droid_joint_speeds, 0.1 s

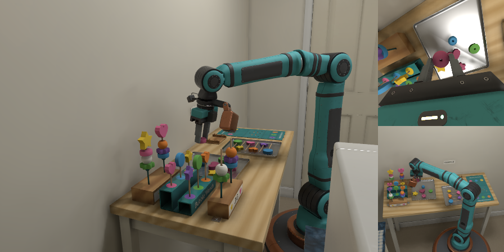R joints -33 -5 102 -9 78 -123, 550 277 137, 16 -7 -98, -39 -92 1, 39. Camera 354 1215 413, 24 -94 -23, -97 -24 -4

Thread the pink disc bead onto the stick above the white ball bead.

[-0.39, 0.04, -0.23, 0.00, 0.13, -0.21, 0.67]
